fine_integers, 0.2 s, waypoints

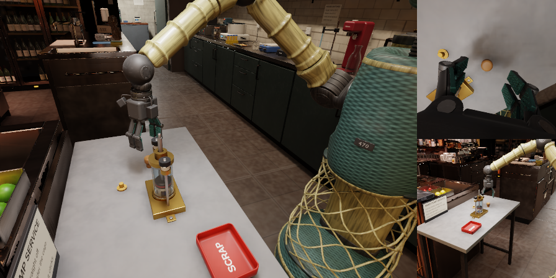R 796 -434 110, 0 -1 -100, -92 -39 0, 80. Base. Camera 1037 231 496, -53 -70 -48, -81 59 3
79593,-43447,11043,26127,-17297,90,8004,0,0,0

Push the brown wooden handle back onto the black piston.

79552,-43443,8201,26153,-17317,151,8005,3,0,3
